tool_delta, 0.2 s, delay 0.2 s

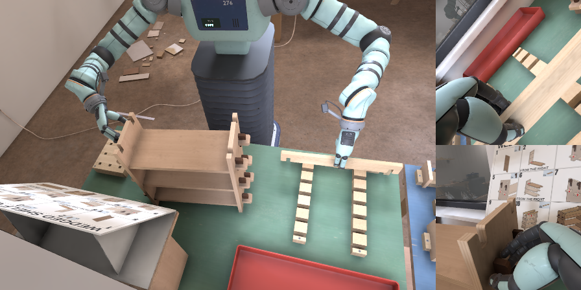R -356 618 517, 78 61 -14, -14 -4 -99, 21, tips 13 23 104, 18 60 106, 5 53 103. L 247 789 466, -1 100 0, 27 0 96, 7, tips 13 -30 105, 17 -50 105, 4 -49 105. Base. Camera 1692, -12 81 58, 99 15 0

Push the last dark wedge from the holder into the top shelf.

R499504498501500501508t500500500i501502500m495514505 L500498501500500500493t500482493i500511496m500507497 B500500500
